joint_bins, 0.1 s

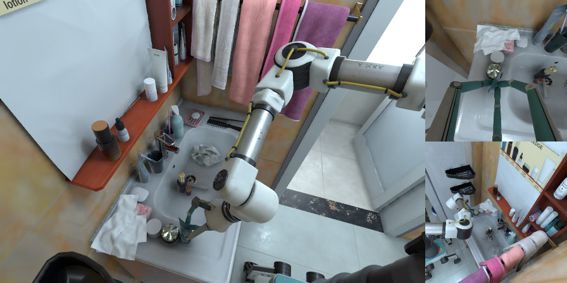R joints 78 28 -106 105 -142 68 26, 550 -22 211, 54 5 -84, -31 -92 -25, 9, tips 0 -15 199, 6 5 197, -6 7 197. Torso joints 509. Base. Camera 453 211 895, 13 -65 -75, -96 -27 6

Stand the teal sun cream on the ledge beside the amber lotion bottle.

129 128 128 129 129 129 128 0 128 128 128 129 128 129 127 127 129 128 128 128 128
